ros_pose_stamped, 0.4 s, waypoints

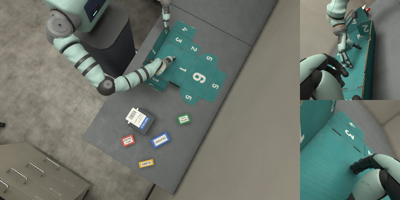R 501 1 812, 2 4 -100, 27 96 4, 81, tips 12 -11 103, 17 90 104, 4 89 105. L 379 175 889, 12 -16 -98, -60 77 -21, 25, tips 13 -13 90, 13 -66 92, 5 -37 63. Base. Camera 612 -402 1888, -8 14 -99, 87 50 0
right_pose: {position: {x: 0.5006, y: 0.0014, z: 0.8125}, orientation: {x: 0.139, y: 0.990, z: 0.021, w: 0.007}}
right_gripper: {position: 0.0806}
right_thumb: {thumb_x: 0.0122, thumb_y: -0.0112, thumb_z: 0.1030}
right_index: {index_x: 0.0174, index_y: 0.0896, index_z: 0.1039}
right_middle: {middle_x: 0.0039, middle_y: 0.0891, middle_z: 0.1055}
left_pose: {position: {x: 0.3787, y: 0.1754, z: 0.8887}, orientation: {x: -0.324, y: 0.940, z: -0.098, w: 0.032}}
left_gripper: {position: 0.0251}
left_thumb: {thumb_x: 0.0127, thumb_y: -0.0133, thumb_z: 0.0903}
left_index: {index_x: 0.0131, index_y: -0.0656, index_z: 0.0917}
left_middle: {middle_x: 0.0050, middle_y: -0.0366, middle_z: 0.0627}
base: {forward: 0.0000, left: 0.0000, turn_left: 0.000}

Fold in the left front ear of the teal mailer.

right_pose: {position: {x: 0.4998, y: 0.0002, z: 0.7975}, orientation: {x: 0.138, y: 0.990, z: 0.005, w: -0.001}}
right_thumb: {thumb_x: 0.0151, thumb_y: -0.0064, thumb_z: 0.1048}
right_middle: {middle_x: 0.0018, middle_y: 0.0922, middle_z: 0.1066}
left_pose: {position: {x: 0.4192, y: 0.1722, z: 0.8415}, orientation: {x: -0.283, y: 0.953, z: -0.100, w: 0.028}}
left_gripper: {position: 0.0250}
left_thumb: {thumb_x: 0.0128, thumb_y: -0.0130, thumb_z: 0.0904}
left_index: {index_x: 0.0127, index_y: -0.0655, index_z: 0.0919}
left_middle: {middle_x: 0.0053, middle_y: -0.0368, middle_z: 0.0633}
base: {forward: 0.0000, left: 0.0001, turn_left: 0.000}
